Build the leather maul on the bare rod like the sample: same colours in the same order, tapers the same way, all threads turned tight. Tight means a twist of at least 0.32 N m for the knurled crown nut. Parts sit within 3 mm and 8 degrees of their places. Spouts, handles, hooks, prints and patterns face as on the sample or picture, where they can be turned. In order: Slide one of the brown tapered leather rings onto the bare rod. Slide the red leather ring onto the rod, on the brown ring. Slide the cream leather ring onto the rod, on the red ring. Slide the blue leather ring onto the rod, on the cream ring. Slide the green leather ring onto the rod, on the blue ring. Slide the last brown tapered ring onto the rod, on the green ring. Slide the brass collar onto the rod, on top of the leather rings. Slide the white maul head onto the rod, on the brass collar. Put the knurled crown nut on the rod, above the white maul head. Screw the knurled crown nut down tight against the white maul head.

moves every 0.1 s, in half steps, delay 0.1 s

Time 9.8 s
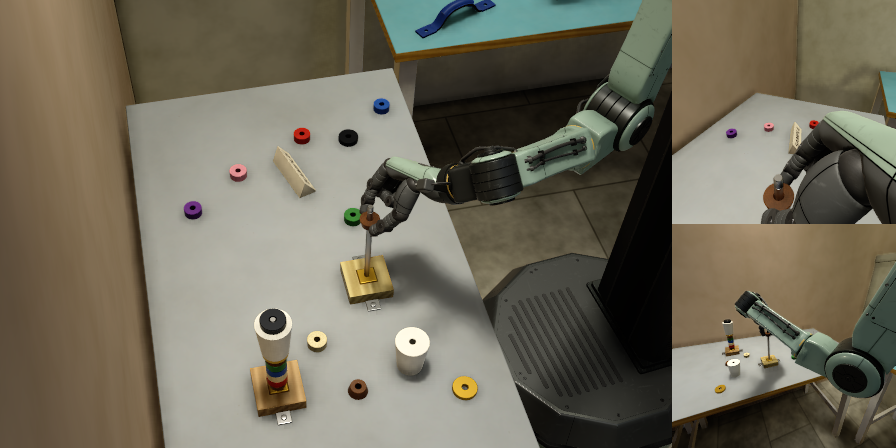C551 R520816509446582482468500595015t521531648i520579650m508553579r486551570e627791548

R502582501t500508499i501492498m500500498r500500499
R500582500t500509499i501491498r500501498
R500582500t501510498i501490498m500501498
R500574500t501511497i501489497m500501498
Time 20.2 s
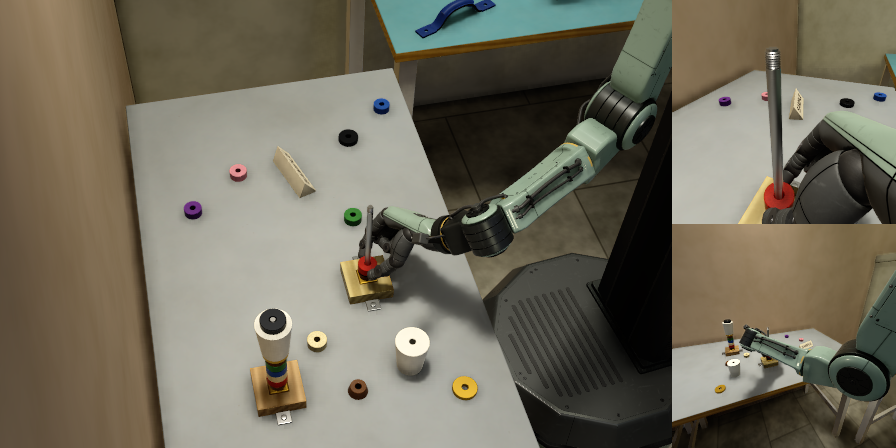C551 R520846509445582482468499595016t520532648i520581650m508554578r486551569e628791549

Rt500499500i500501500
Rt500499500i500501500
Rt500497500i499503500
Rt500493500i499506500m500499503r500498503
Rt500492500i500506500m500499506r500498506
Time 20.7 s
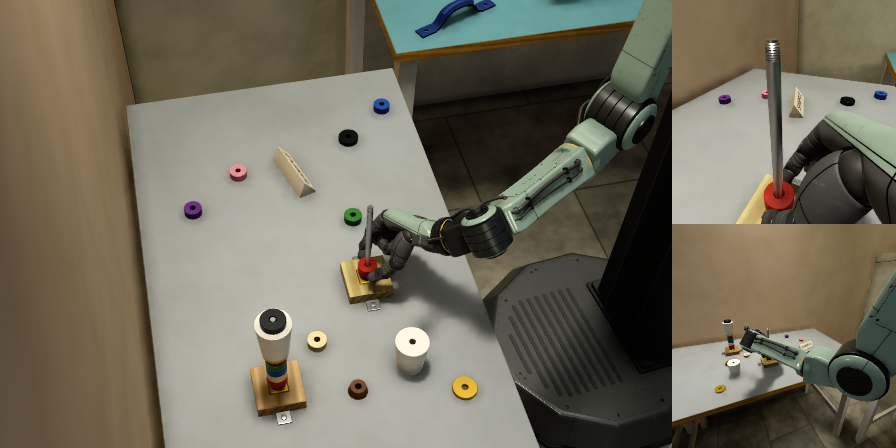C551 R520846509446582482468500595019t520530649i520584650m508554578r486551569e628791549

Ri500504500m500499508r500498507
Rt499497500m500500507r500499506
R504496501
R513488504m500500503r500500502
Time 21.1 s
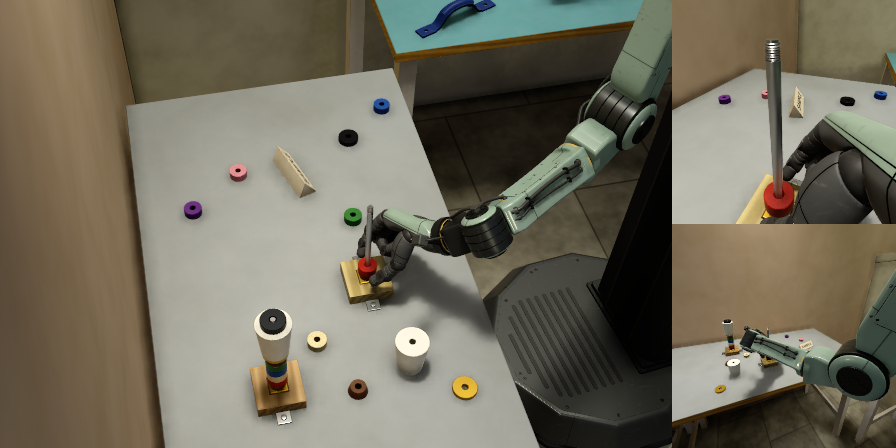C551 R520846509446582482468500595029t520523649i519590650m508552587r486549577e628791549

R529476507
R548460506500498500500r500500501
R560446495500496500500
R555444462500490500500
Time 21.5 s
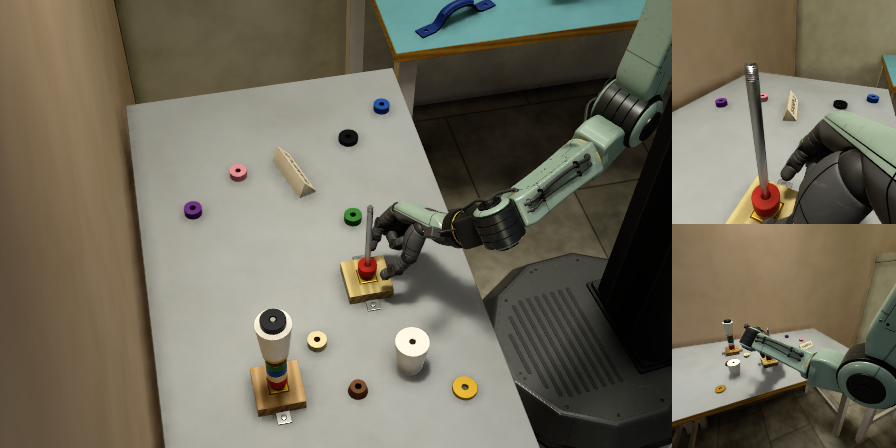C551 R527841510446582481467500594030t519522649i519590650m508552589r486549579e633792552

R546448430500486500500
R538452413500484500500
R535454410500482500500
R535454410501482498500
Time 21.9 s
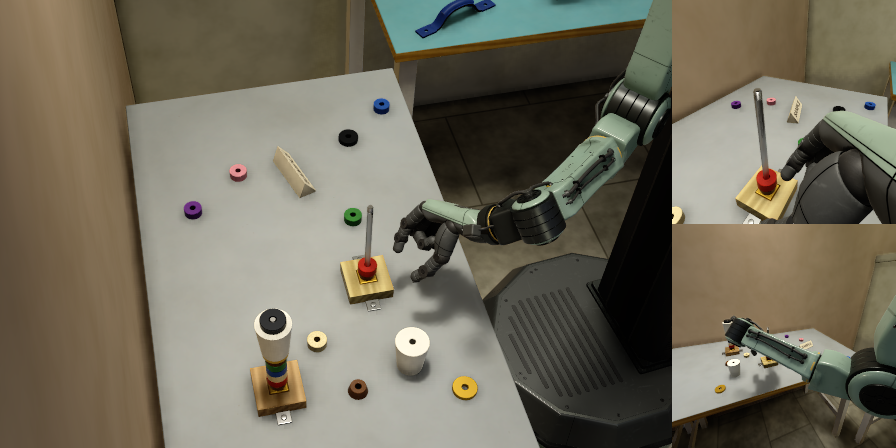C551 R537829497447582476459500591030t519522649i519590650m508552589r486549580e636793552

R533454410499482498500
R522458406498476499500
R499472412500472500500
R463500437500468500500
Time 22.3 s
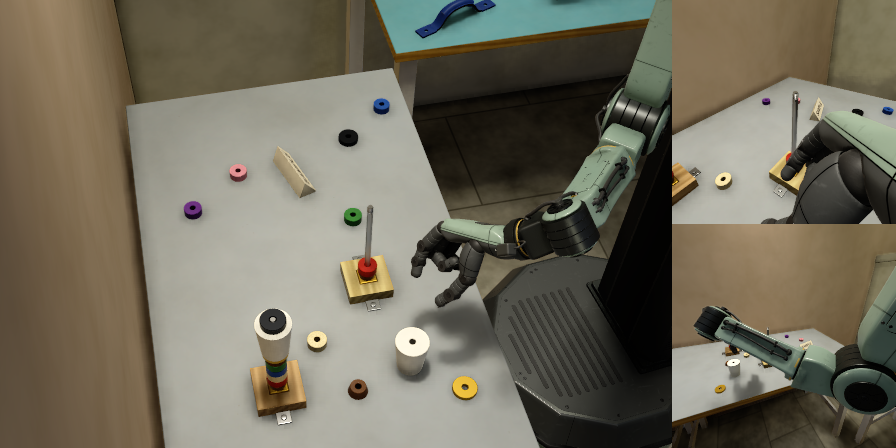C551 R544819477452582469445500584030t519522649i519590650m508552589r486549580e633791544

R431526465498468499500
R415542498498474499500
R408552521498478499500
R409556531498480501500
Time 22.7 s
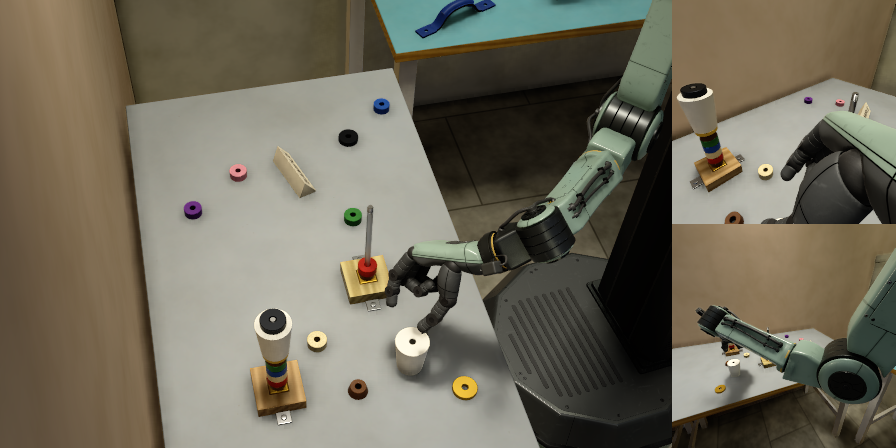C551 R532823467460582460429500570030t519522649i519590650m508552589r486549580e629790541

R411556534499484502500
R411558534499484502500
R413558534499486502500
R421560535500488500500
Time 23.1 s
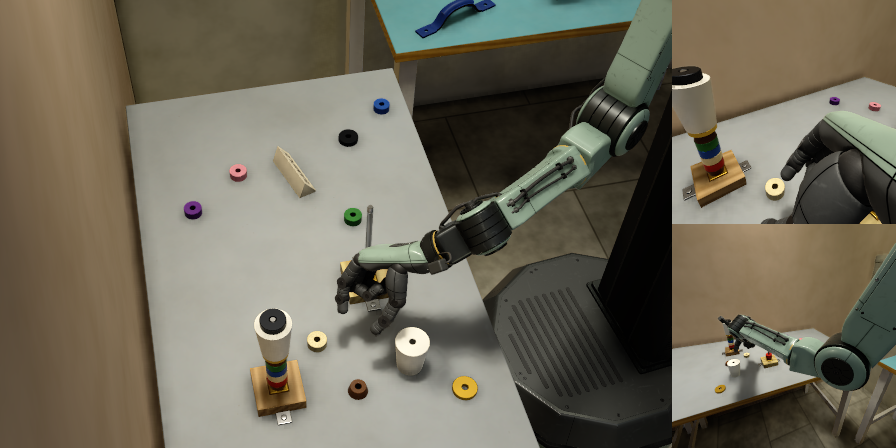C551 R513836473466582454419500559030t519522649i519590650m508552589r486549580e622789543

R436556527500490500500
R461548518499494502500
R483534509499498502500
R494518505
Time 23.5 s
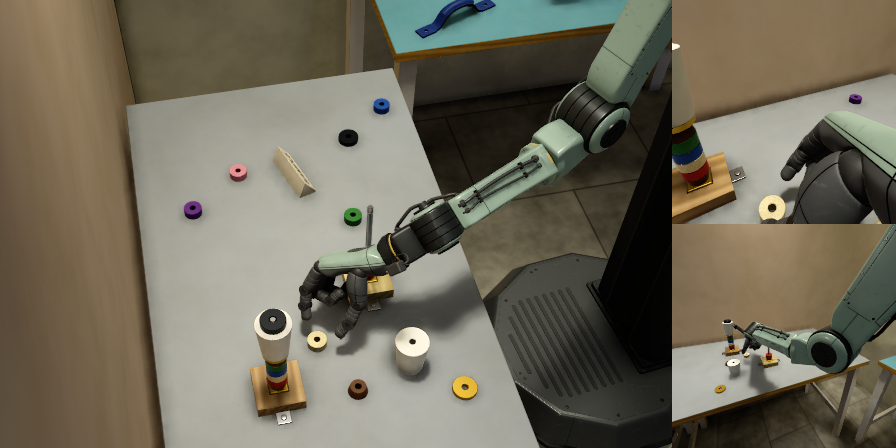C551 R499847479470582451415500553030t519522649i519590650m508552589r486549580e613786542

R499504504500500500500
R501502504
hold
hold
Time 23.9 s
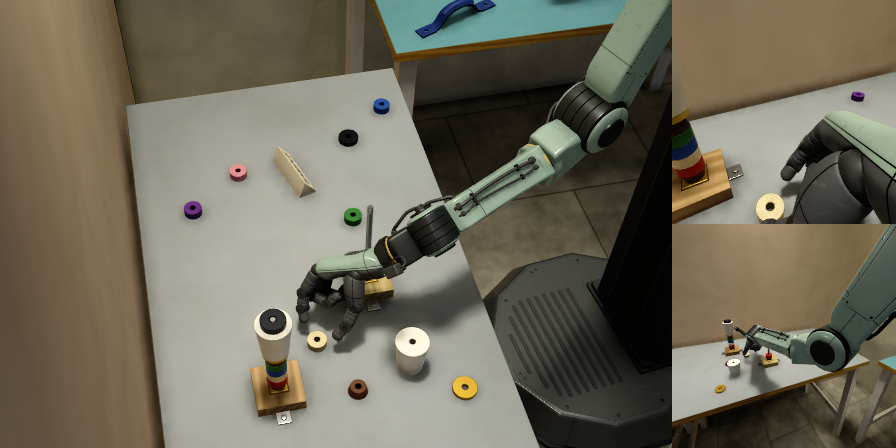C551 R499850479470582451415500552030t519522649i519590650m508552589r486549580e613786542

R497508495
R495516490
R493522489
R493526489t500502500i500498500
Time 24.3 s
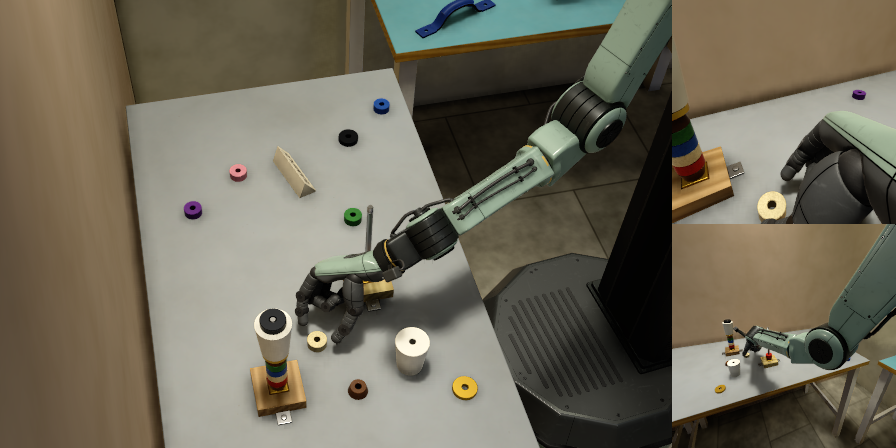C551 R498851478470582451415500552030t519522649i519590650m508552589r486549580e611785541

R496524493t500505500i500494500
R499518498t500508500i501491500
R500508500t500510500i501490500
Rt500511500i501489500
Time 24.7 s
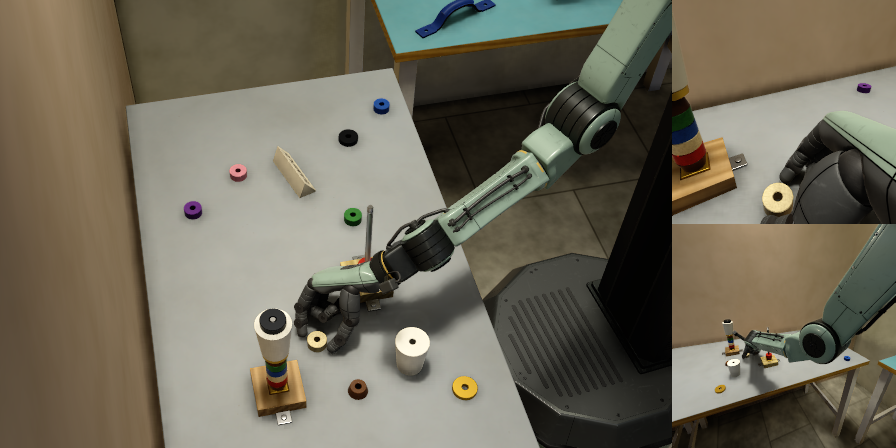C551 R497856477470582451415500552023t520526649i520585650m508552589r486549580e608783538

Rt499510500i500494500
R500504500t499502499i500496499
Rt499506497i501492497m500500497r500500497
Rt500510497i502488496m500499496r500500496
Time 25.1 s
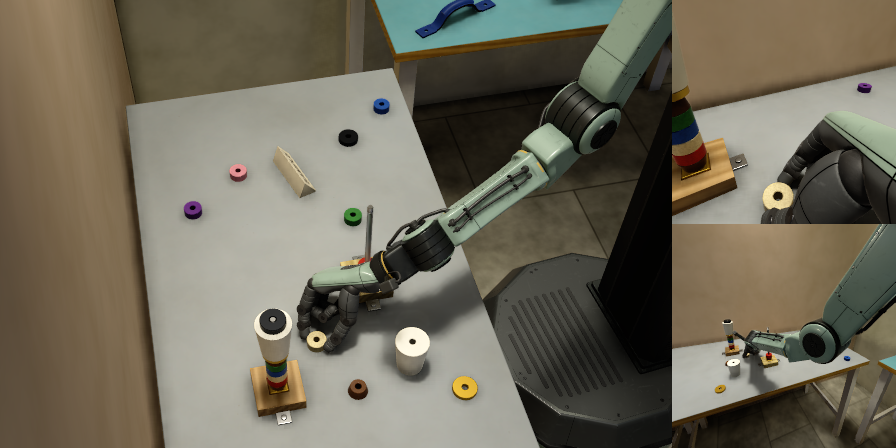C551 R497856477470582451415500552016t520531650i520580651m508552590r486549580e608783538

R500500500m500500496
R502486501t500512497i502489497m500500496r500500497
R502466501t499510498i501491498m500500496r500500497
R502436501t500507499i501494499m500500496r500500497
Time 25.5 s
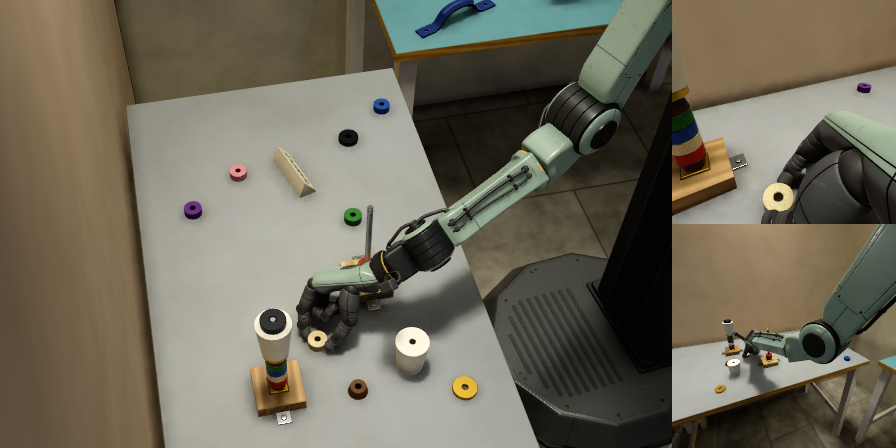C551 R497856477470582451415500552016t520530649i521578650m508552585r486549575e609784539

R506412500500502500500t500505499i500495499m500500496r500501497
R515398500500504500500t501506499i501494499m500501497r500501497
R519392499500506500500t501507499i501493499m500501498r500501498
R523392501500508500500t501509498i501492498m500501498r500501498
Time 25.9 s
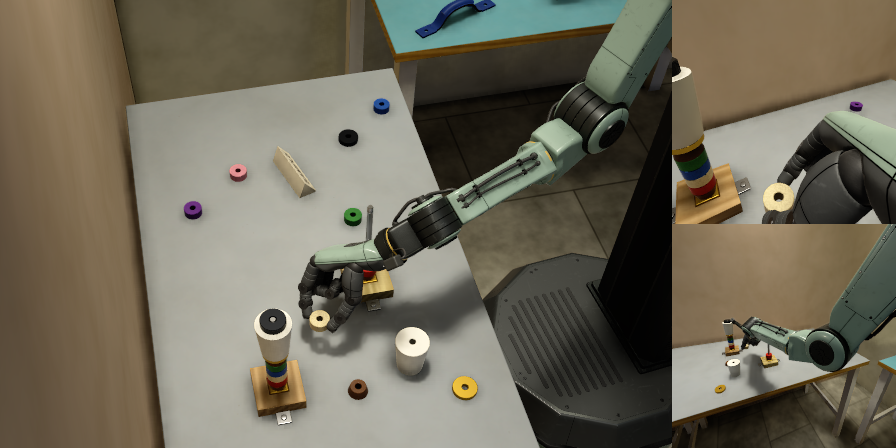C551 R499838477469582452416500554016t520530649i520579650m509553579r486550571e613786541

R524392503500508500500t501510498i501490498m500501498r500501498
R528394512500512500500t501511497i501489497m500501498r500501498
R530398524500520500500t501512497i502488497
R534410539501528498500r500501499
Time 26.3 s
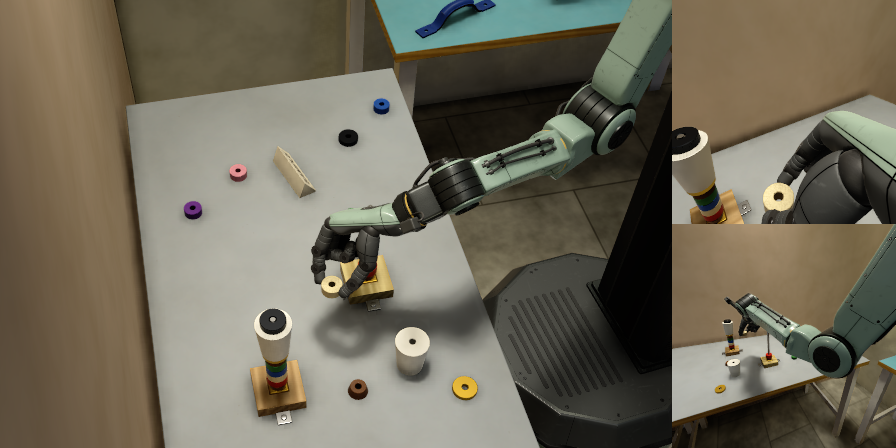C551 R504814478465582454420500560016t520531649i520579650m509554577r486551568e617787542

R536424553501532498500m500500499
R536444563502536501500
R532462566502538501500
R530474567500538500500
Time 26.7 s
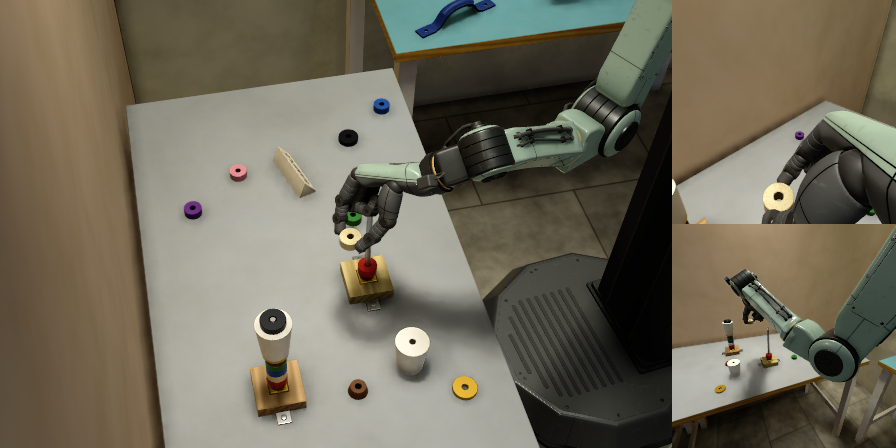C551 R512797489456582463436500577016t520531648i521578650m509554576r486552568e619788541

R529484569501538498500
R527504564501536498500
R521520554502532501500
R513532535502520501500
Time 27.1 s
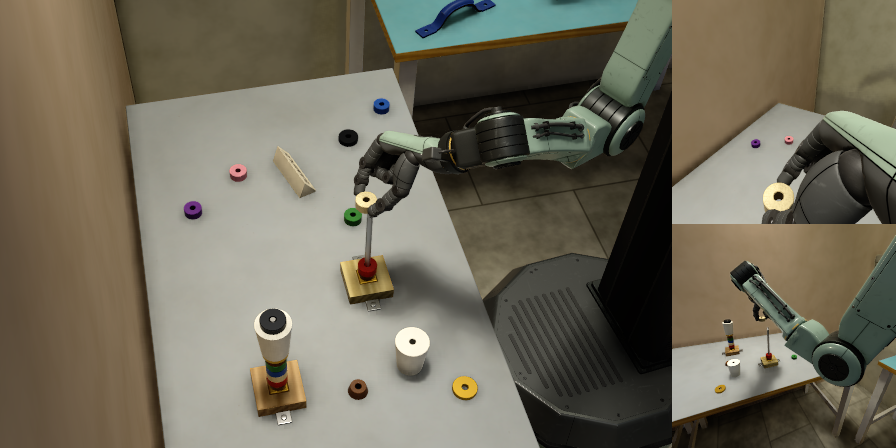C551 R518794504448582476459501591016t520531648i521579650m509554576r486552568e621789543

R506534514501508498500
R501522504501504498500t501510498i501490497
Rt501506499i501494498
R500500500t501505499i501495499m500499502r500499501
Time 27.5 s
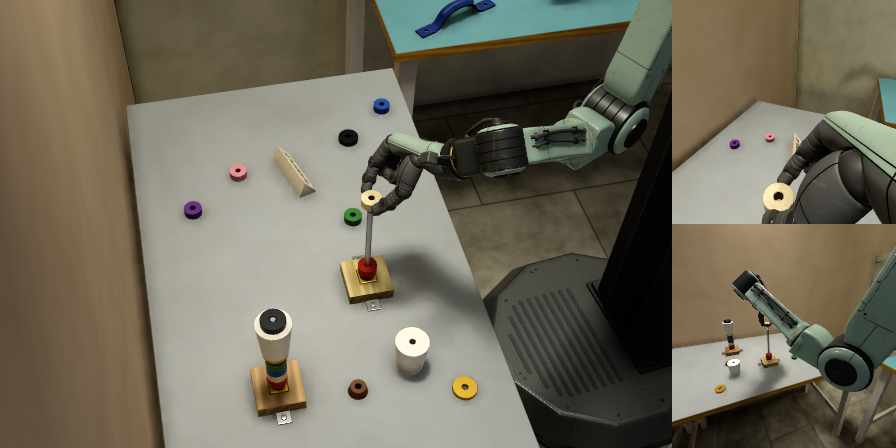C551 R520800509446582481468500595016t520531648i520578650m509554576r486552568e623790545

Rm500499503r500499502
R500500500r500499502
R500506500r500500502
R498512499
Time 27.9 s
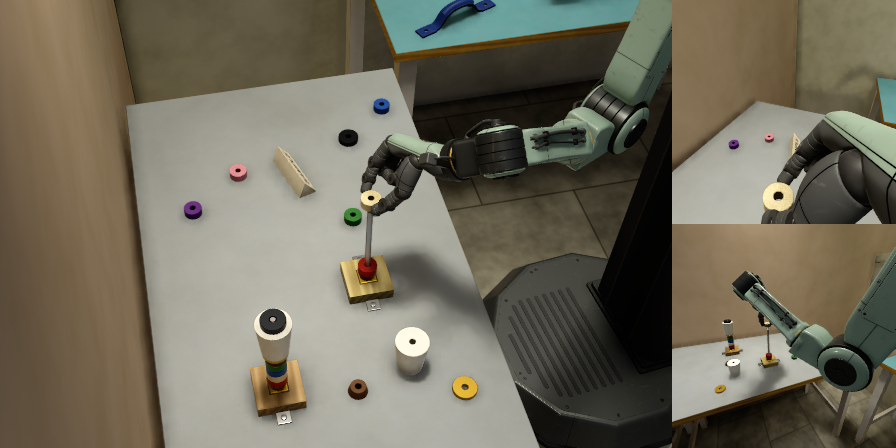C551 R520800509446582482468500595016t520531648i521579650m509553578r486551569e623790545

R500516500
R500516500
R500522500
R500532500
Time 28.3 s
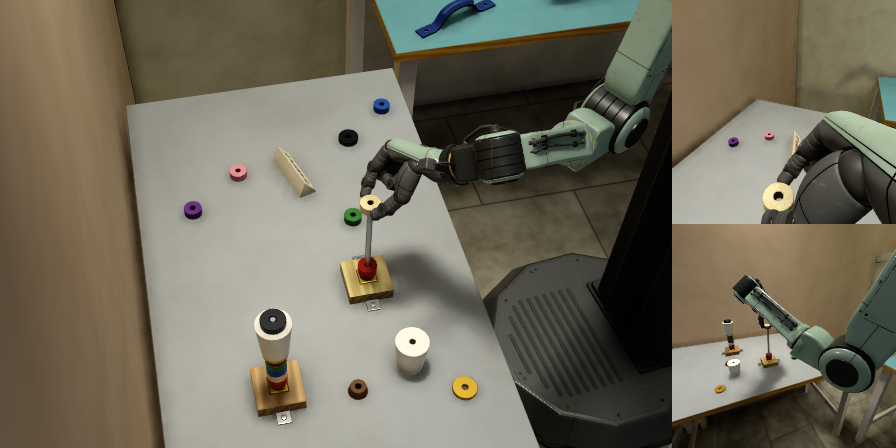C551 R520804509446582482468500595016t520531648i521579650m509553578r486551570e624790545

R500552500
R500570500
R500578500
R502580501t501506499i501493498m500500501
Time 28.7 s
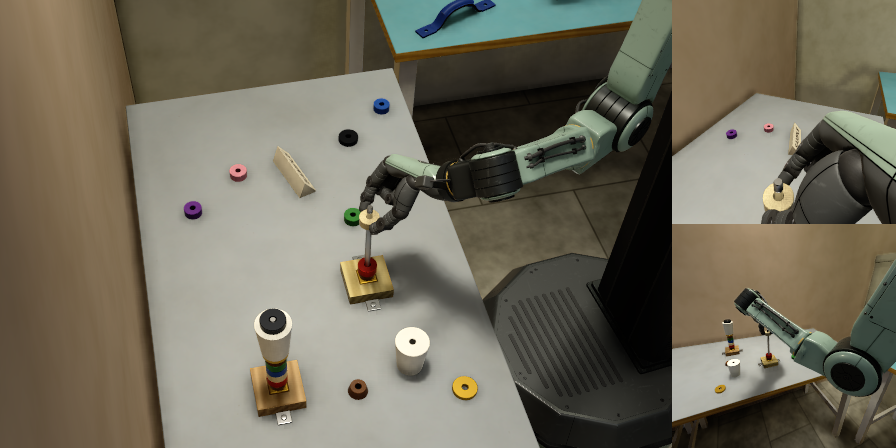C551 R520815509446582482468500595016t520531648i521579650m509553578r486551570e626791547

R502582501t501507499i501491498m499500500r500500499
R500582500t501509499i501490498m500501498r500500498
R500570500t501510498i501490498
R500558500t501508498i501492498m500500499
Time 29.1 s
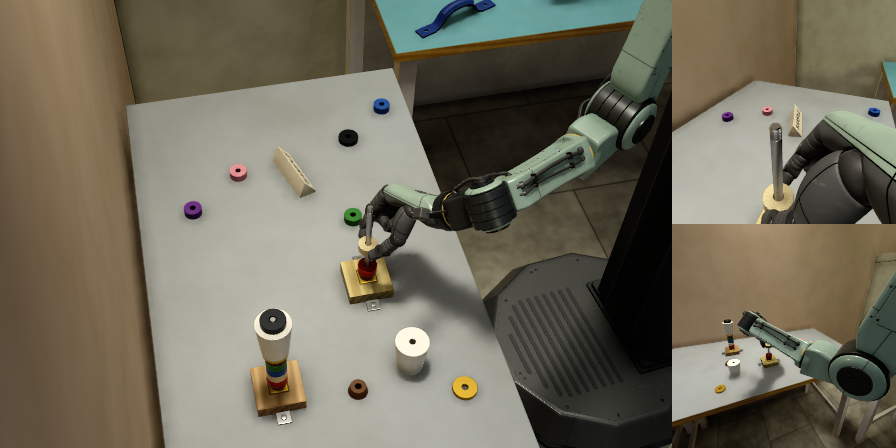C551 R520833509446582482468500595016t521531649i521579650m508553578r486551569e628791549

R500538500t500502499i500497499m500499501r500500501
R500522500t500499500i501500500
Rt500499500i500501500m500500501
R500502500t500499500
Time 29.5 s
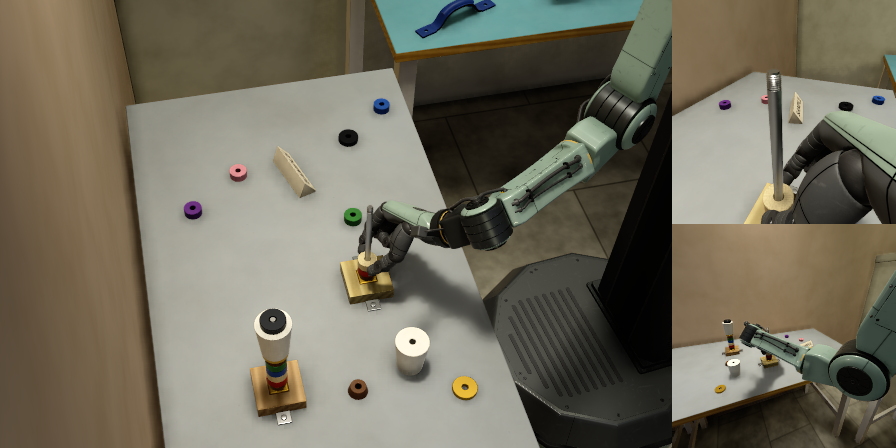C551 R520842509446582482468500595017t520530648i520580650m508553578r486551569e628791549

Rt500499500i500501500
Rt500497500i500503500
Rt500494500i499508499m500500502r500499503
Rt500493500i499508500m500499507r500499506
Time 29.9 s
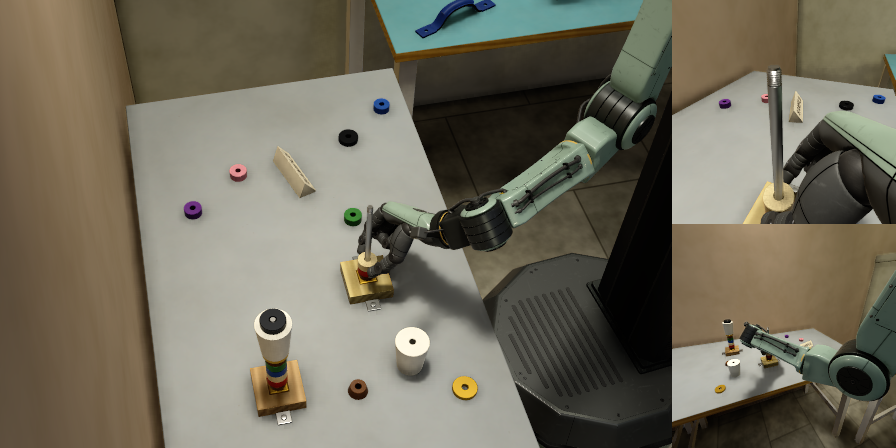C551 R520842509446582481468500595020t520528649i521582650m508553578r486551570e628791549

Rt499496500m500499508r500499506
Rm499500507r500499506
R504498501m499500504r500499504
R513490504
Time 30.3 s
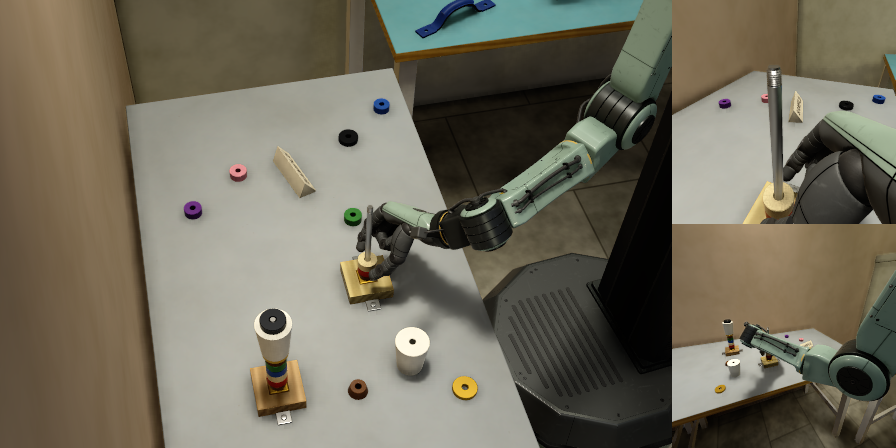C551 R520842509446582482468500595030t520522649i520590650m508552587r486549577e628791549

R524480511m500500502
R541466525
R551462540r500500501
R538476568500498500500
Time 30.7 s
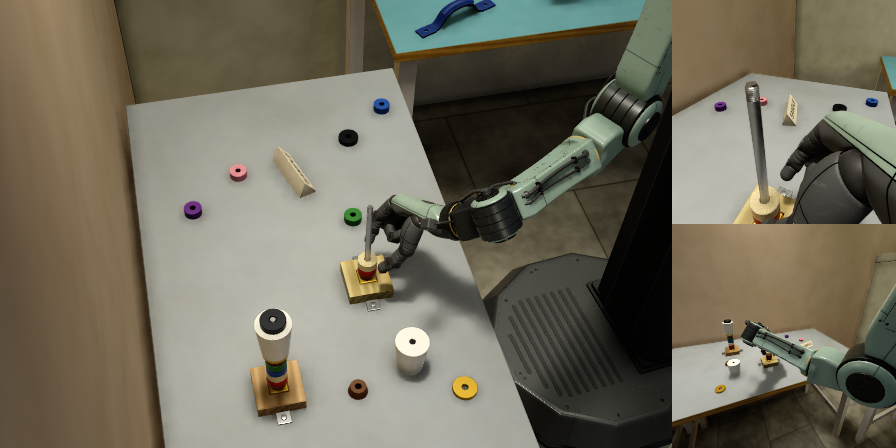C551 R525838512446582481468500595030t519522649i520590650m508552589r486549579e633792553

R519494591
R506506604
R502510605
R501510602501498502500
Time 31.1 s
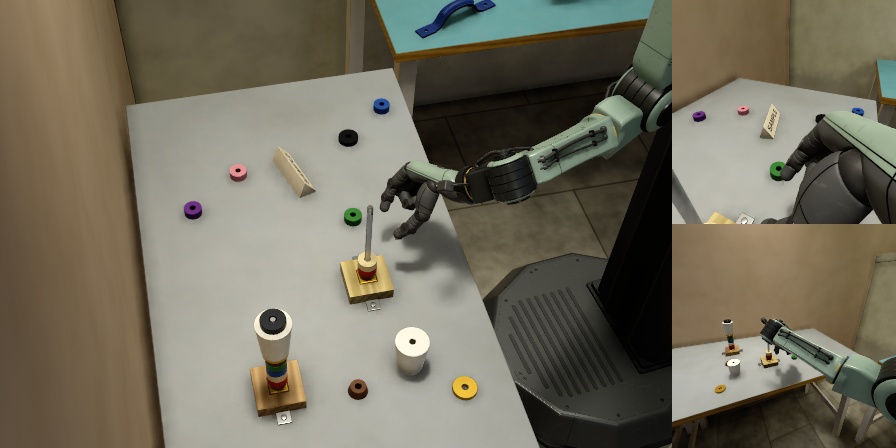C551 R531835530447582481467501594030t519522649i520590650m508552589r486549580e645794564

R501508602
R502510605
R502510605502500501500
R501510602
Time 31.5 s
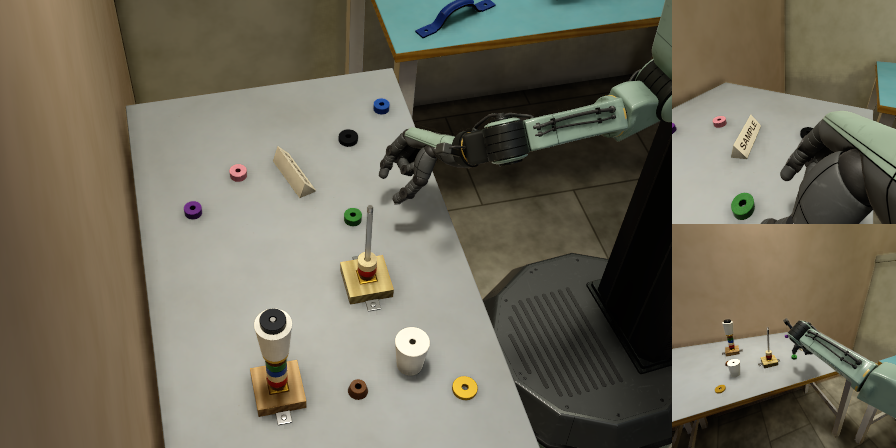C551 R532837552446582480465501594030t519522649i520590650m508552589r486549580e656793569

R501510601
R500510598501500502500
R500510598
R500510598502500501500
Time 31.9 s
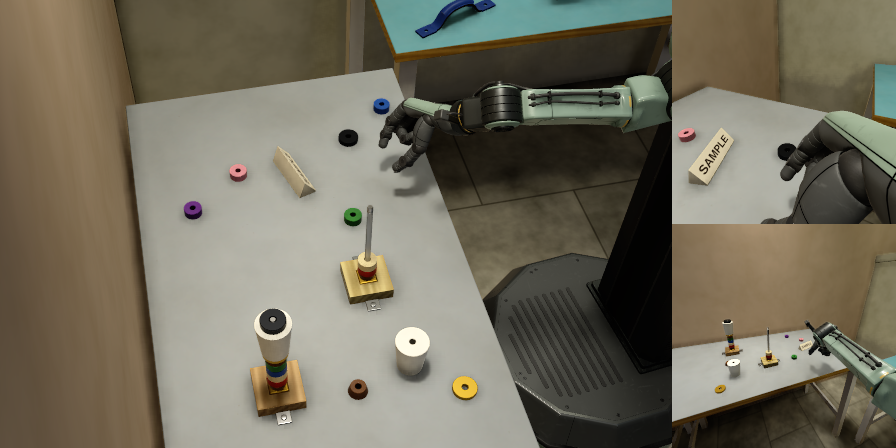C551 R532839574447582479464500593030t519522649i520590650m508552589r486549580e663792566

R500510598
R500510598500500500500
R500510598
R501510601502500501500
